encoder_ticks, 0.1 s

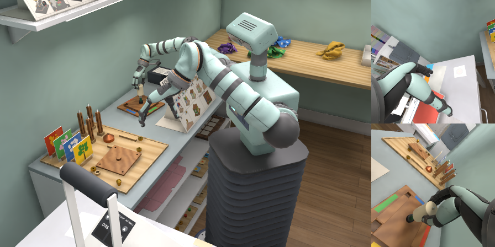R joints 32 96 -62 49 -43 79 65, 359 -673 137, 0 0 -100, 82 57 0, 29, tips 13 18 104, 21 59 106, 5 60 105. L joints 114 80 -65 97 131 -113 82, 471 259 512, 0 0 -100, -100 0 0, 81, tips 13 10 103, 18 -89 104, 3 -90 105. Torso joints 307. Base. Camera 658 1058 1036, -26 -79 -55, -95 31 0
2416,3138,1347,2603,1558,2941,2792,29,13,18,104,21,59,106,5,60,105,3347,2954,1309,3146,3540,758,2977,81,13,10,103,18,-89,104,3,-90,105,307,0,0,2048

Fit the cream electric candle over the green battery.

2415,3125,1347,2588,1557,2943,2784,14,15,35,100,19,49,104,5,51,102,3347,2954,1308,3146,3539,758,2977,81,13,10,103,18,-89,104,3,-90,105,307,0,0,2048
